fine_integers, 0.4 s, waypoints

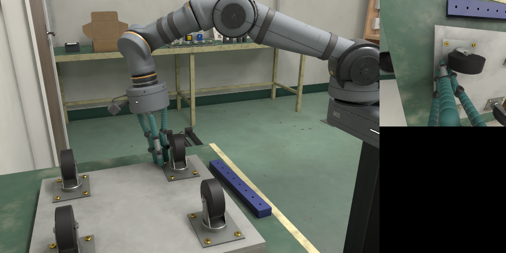R 609 -124 826, -12 11 -99, -73 66 16, 14. Base. Camera 754 651 1215, -26 -90 -36, -96 29 -2
60932,-12410,82622,12430,-28088,-2296,1431,0,0,0

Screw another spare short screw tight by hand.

60967,-12460,82620,11990,-28268,-2301,2931,0,-11,-5
